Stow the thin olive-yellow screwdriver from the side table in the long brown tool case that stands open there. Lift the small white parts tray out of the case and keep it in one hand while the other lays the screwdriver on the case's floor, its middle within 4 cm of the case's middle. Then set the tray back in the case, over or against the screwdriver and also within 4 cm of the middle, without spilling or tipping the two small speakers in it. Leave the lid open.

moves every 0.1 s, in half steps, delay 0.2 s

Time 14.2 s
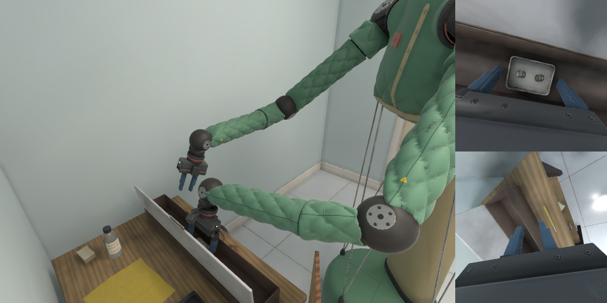C528 R447659466463591483582541540032e567605556 L465685411474593475432500573110e580604352

L502496500
L502496500500500500474
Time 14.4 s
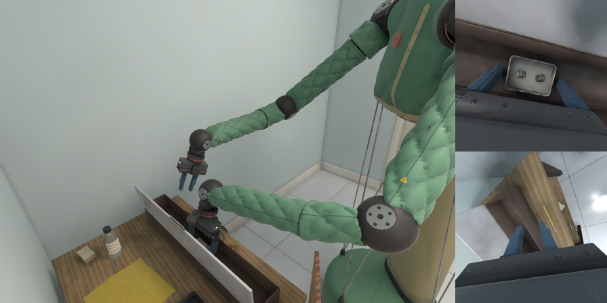C528 R448659466463591483582541540032e567605556 L465685411474593475432500573110e580605352

hold
hold
hold
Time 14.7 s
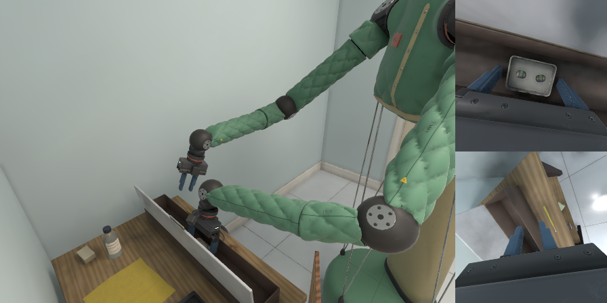C528 R447659466463591483582541540032e567605556 L465685411474593476432500573110e580604352

hold
hold
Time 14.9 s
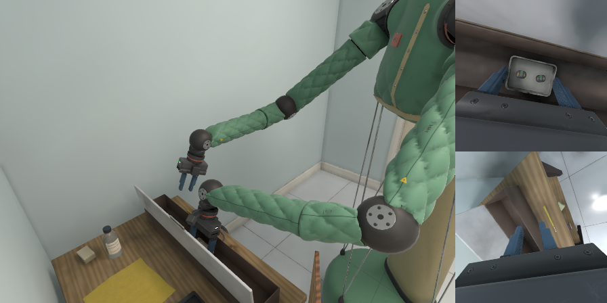C528 R447659466463591483582541540032e567605556 L465685411474593476432500573089e580604352

L502494500500500500493
L504480499500500500504
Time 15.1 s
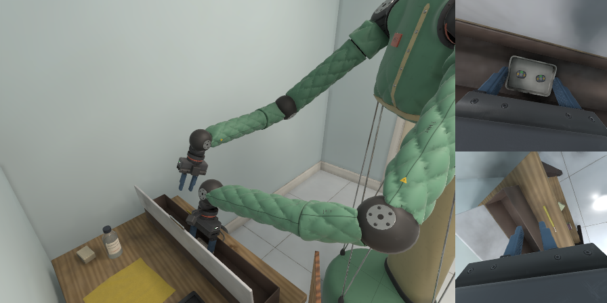C528 R447659466463591483582541540032e567605556 L465685411474593476432500573089e580604352

L507462497
R504500501504498499500 L512438492
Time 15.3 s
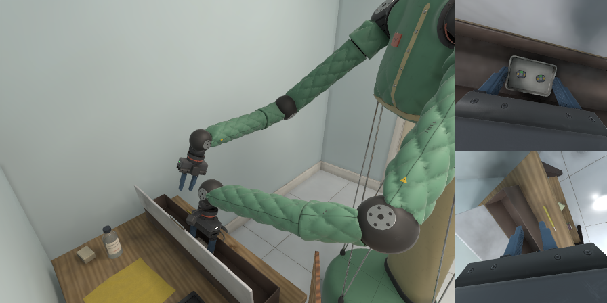C528 R447659466463591483582541540032e567605556 L465685411474593476432500573089e580604352

R506504499509496497500 L516420487
R507510495517492495500 L527410472
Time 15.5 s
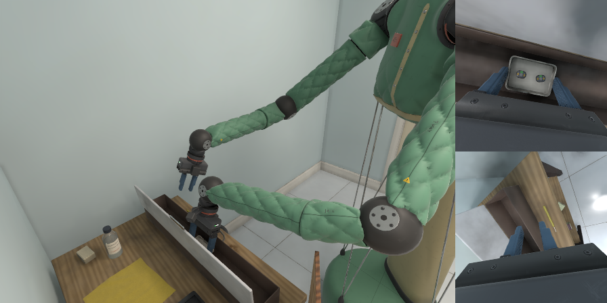C528 R448659466464592484582540540032e567605555 L466678410474593476432500573089e581603348

R509516495523490494500 L543412459
R510520491528486492500e459462453 L561434439
